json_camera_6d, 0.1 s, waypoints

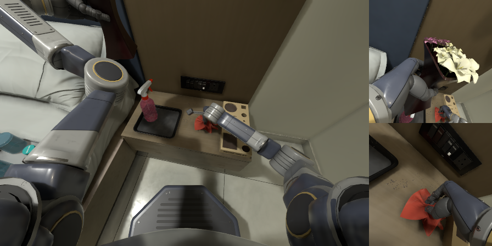R 120 -13 777, 0 57 82, 12 -81 57, 3, tips 14 33 124, 21 51 126, 5 52 126, -13 48 122, -27 49 109. L -236 -338 414, 91 22 36, 3 82 -57, 45, tips 15 -19 124, 21 -78 125, 4 -79 125, -13 -79 121, -27 -79 109. Base. Head 0 54. Camera 651, 0 -58 -82
{"right": {"position": [0.120, -0.013, 0.777], "rotation": [-0.992, -0.103, 0.070, 0.124, -0.812, 0.570], "gripper": 0.003, "thumb": [0.014, 0.033, 0.124], "index": [0.021, 0.051, 0.126], "middle": [0.005, 0.052, 0.126], "ring": [-0.013, 0.048, 0.122], "little": [-0.027, 0.049, 0.109]}, "left": {"position": [-0.236, -0.338, 0.414], "rotation": [0.423, -0.529, -0.735, 0.026, 0.818, -0.574], "gripper": 0.045, "thumb": [0.015, -0.019, 0.124], "index": [0.021, -0.078, 0.125], "middle": [0.004, -0.079, 0.125], "ring": [-0.013, -0.079, 0.121], "little": [-0.027, -0.079, 0.109]}, "base": [0.000, 0.000, 0.000], "head": [-0.001, 0.950]}

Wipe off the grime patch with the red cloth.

{"right": {"position": [0.127, 0.007, 0.767], "rotation": [-0.992, -0.103, 0.072, 0.126, -0.807, 0.577], "gripper": 0.001, "thumb": [0.022, 0.079, 0.098], "index": [0.017, 0.024, 0.111], "middle": [0.005, 0.038, 0.118], "ring": [-0.012, 0.047, 0.121], "little": [-0.028, 0.049, 0.109]}, "left": {"position": [-0.236, -0.339, 0.413], "rotation": [0.423, -0.534, -0.732, 0.028, 0.815, -0.579], "gripper": 0.030, "thumb": [0.017, -0.064, 0.105], "index": [0.020, -0.051, 0.119], "middle": [0.004, -0.066, 0.122], "ring": [-0.012, -0.072, 0.120], "little": [-0.027, -0.077, 0.109]}, "base": [0.000, 0.000, 0.000], "head": [-0.011, 0.950]}
